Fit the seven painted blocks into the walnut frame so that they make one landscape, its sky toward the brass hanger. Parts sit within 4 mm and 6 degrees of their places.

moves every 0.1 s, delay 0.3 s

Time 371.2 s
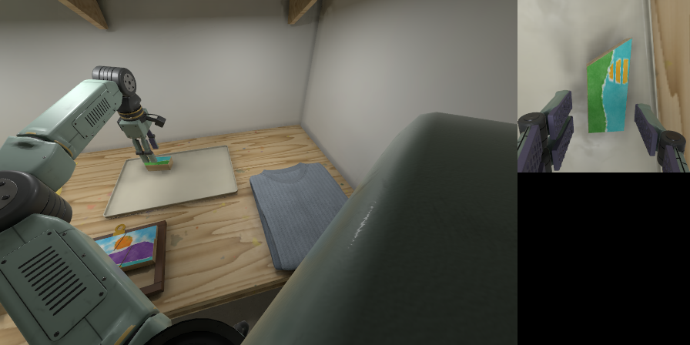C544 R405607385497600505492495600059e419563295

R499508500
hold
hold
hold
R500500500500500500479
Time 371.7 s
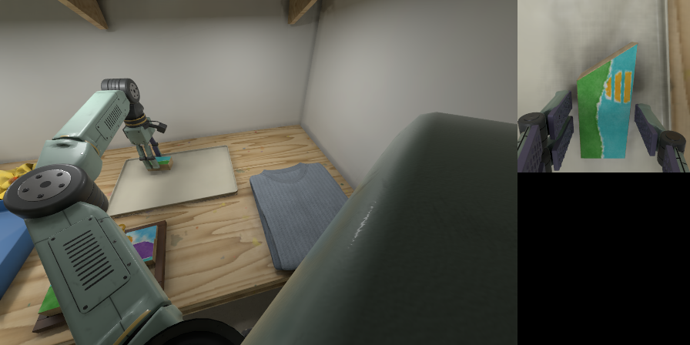C544 R404615386500600500492500600059e420566298

hold
hold
hold
hold
hold
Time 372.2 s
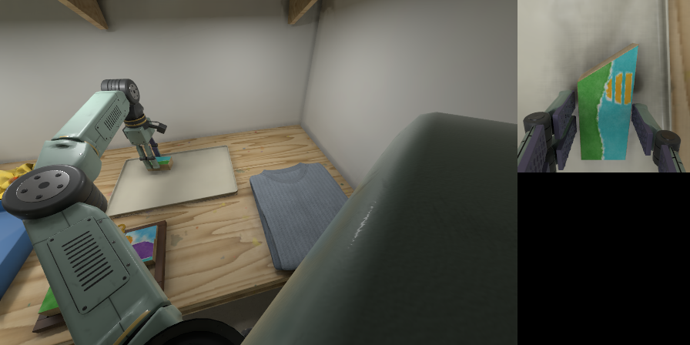C544 R404615386500600500492500600048e420566298

hold
hold
R500498500
R500492500
R501482499
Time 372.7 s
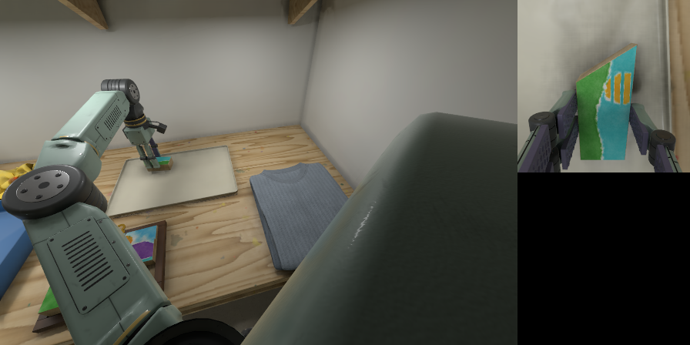C544 R404615386500600500492500600048e420566298

R502468492501499501500
R504459483503498502500
R506466471506498503500
R508480463508498504500
R509488457510497506500
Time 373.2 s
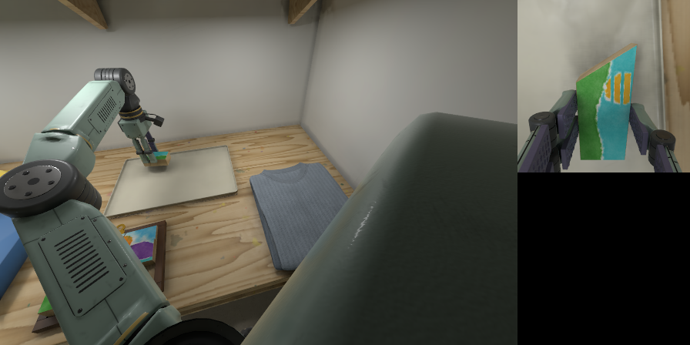C544 R405603382498600502491498600048e419560293

R512491452512497507500
R514494447512497507500
R514495441511497506500e487497426
R514496440507496505500e493500431
R515499438503496502500e500498439
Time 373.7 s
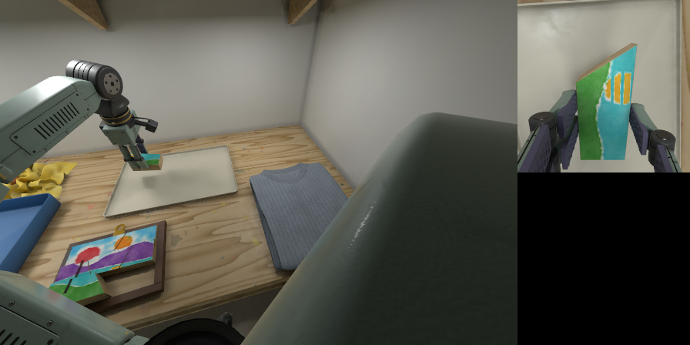C544 R410596359485596522487476596048e405553258

R516500438498496499500e503500446
R515502437494496496500e506501453
R515503437491496494500
R516504437488496491500
R516505437487496489500
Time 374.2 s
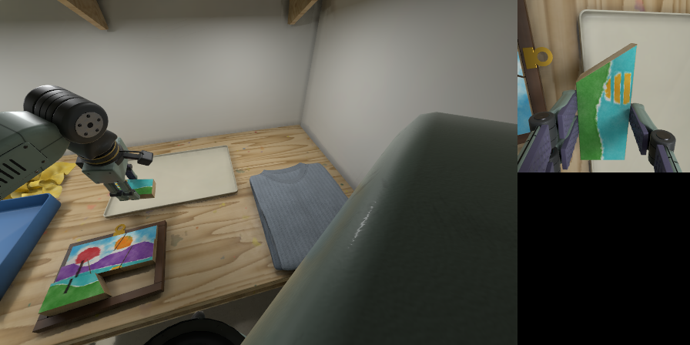C544 R417595330479594526483470594048e404552231

R516507440487496488500
R514508445488496489500
R511510456492497492500
R508513468496498495500
R505513481498499497500
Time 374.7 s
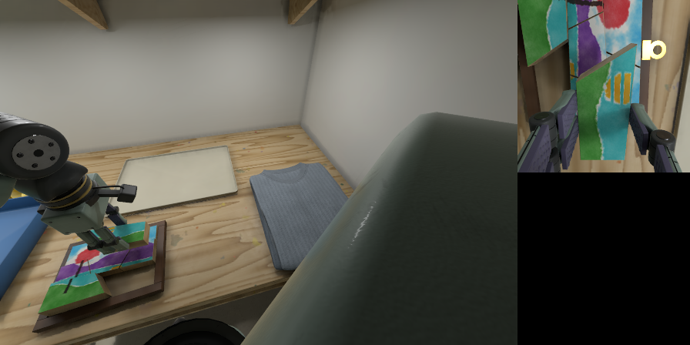C544 R426599295495600504472495596048e410556206

R503510491
R501505497
hold
R500500500
hold
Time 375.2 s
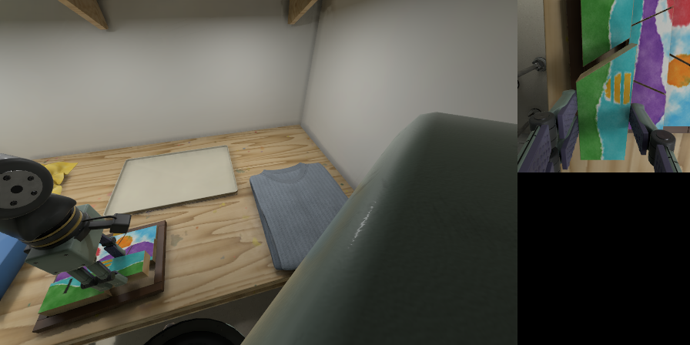C544 R428604285500600500470500595048e412560198

R500501500
R500502500
R500504500500501500500
R500505500
R500506500
R499505499
R499504498
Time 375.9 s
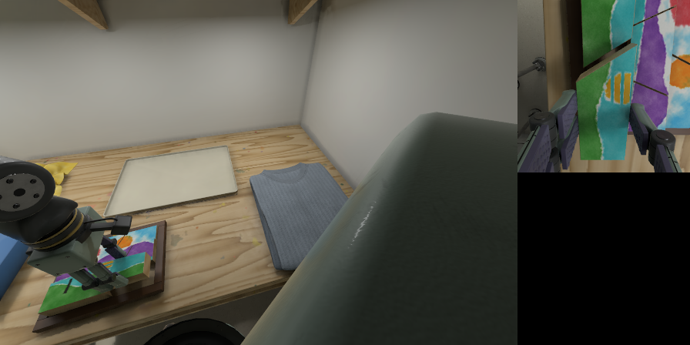C544 R428605285500600500471500596048e412561198

R499504499
R499505500
R499506501
R499505501
R499505501
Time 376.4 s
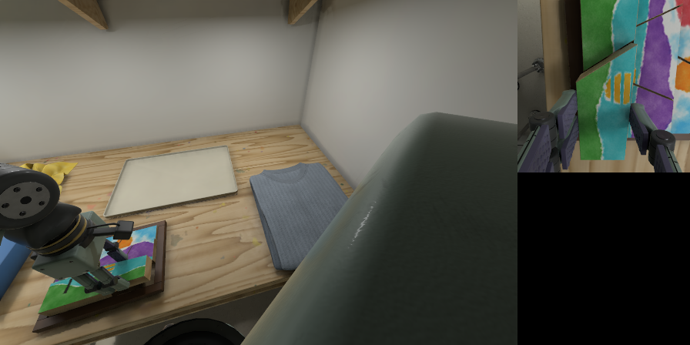C544 R428608285500600500471500596048e412563197

R499505501
R499506501
R499506500
R499505500
R500504500
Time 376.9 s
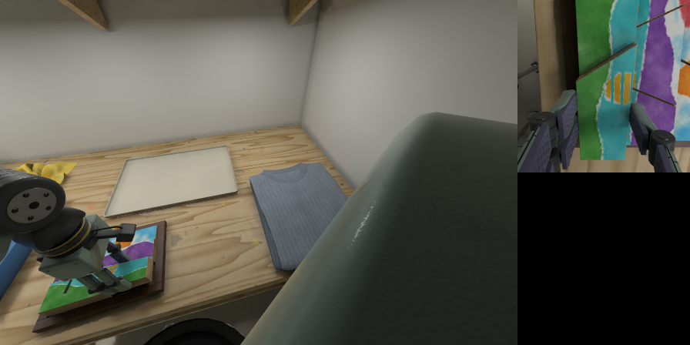C544 R427611285500600500471500596048e411564197

R501503500
R501503500
hold
R500501500
hold
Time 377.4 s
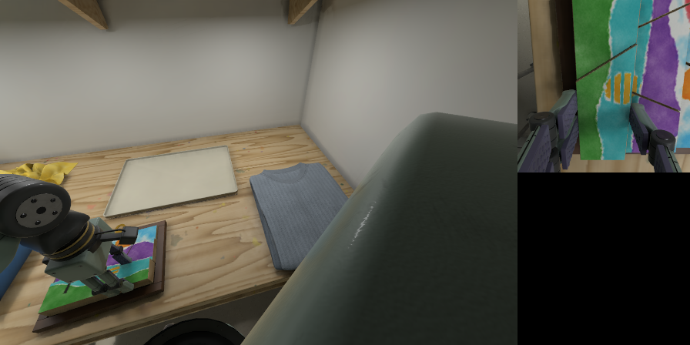C544 R427613285500600500471500596048e411566197

hold
R500500500500500500521
hold
hold
hold
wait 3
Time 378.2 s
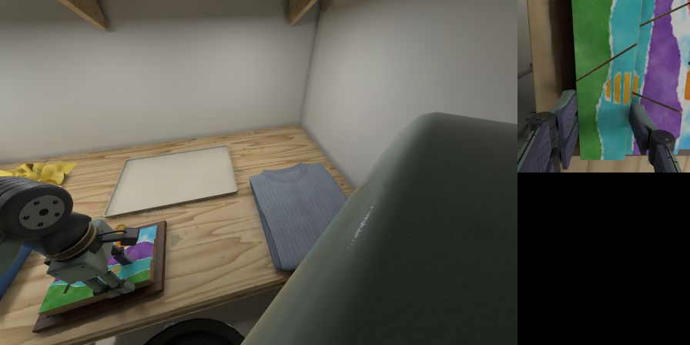C544 R427614285500600500471500596048e411566197

hold
hold
R500495500
R500486500
R500471500501500502500
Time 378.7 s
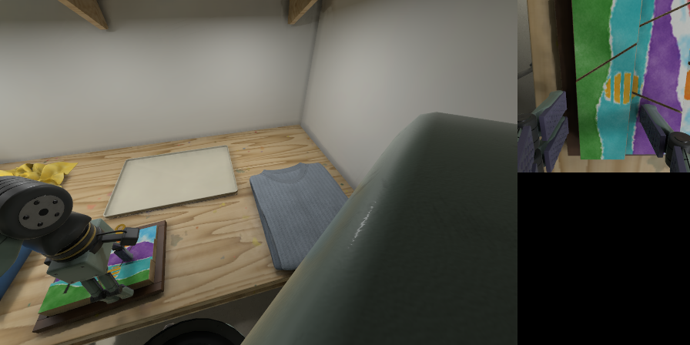C544 R427614285500600500471500596069e411566197

R500455500503500504500
R500448500504500506500
R499449500506500508500
R499461500505500508500
R499473500504500506500
